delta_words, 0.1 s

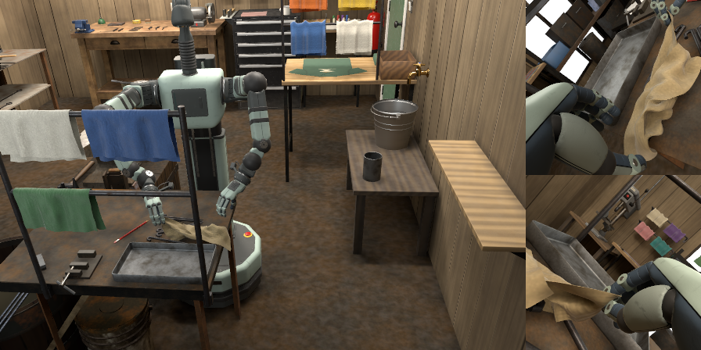R -417 935 1400, 25 84 -47, 20 -53 -83, 0, tips 11 44 100, 19 44 105, 3 44 104, -11 41 102. L -175 903 1416, -19 98 -2, 62 14 77, 49, tips 12 -8 105, 18 -70 105, 3 -70 105, -11 -71 102. Base. Camera 1724, -2 47 88, 100 4 0

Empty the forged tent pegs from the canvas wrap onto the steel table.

R right 0 tipaway 0t505518489i497485492m501495497r500500500 L right 0 open 1t500500500i500500500m500500500r500500500 B500500500
